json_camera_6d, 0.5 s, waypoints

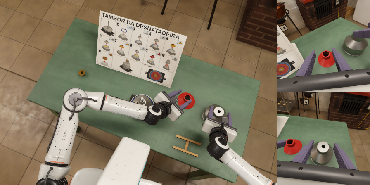R 368 90 1127, 31 -43 85, 91 38 -14, 70. L 214 21 1172, 62 -27 74, 64 72 -27, 56. Camera 1210, 0 -36 -93
{"right": {"position": [0.368, 0.090, 1.127], "rotation": [0.262, -0.820, -0.510, 0.914, 0.381, -0.143], "gripper": 0.070}, "left": {"position": [0.214, 0.021, 1.172], "rotation": [0.460, -0.641, -0.615, 0.638, 0.720, -0.273], "gripper": 0.056}}

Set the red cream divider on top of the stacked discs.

{"right": {"position": [0.368, 0.090, 1.127], "rotation": [0.262, -0.819, -0.510, 0.914, 0.380, -0.142], "gripper": 0.070}, "left": {"position": [0.243, 0.027, 1.232], "rotation": [0.477, -0.610, -0.633, 0.582, 0.759, -0.292], "gripper": 0.056}}
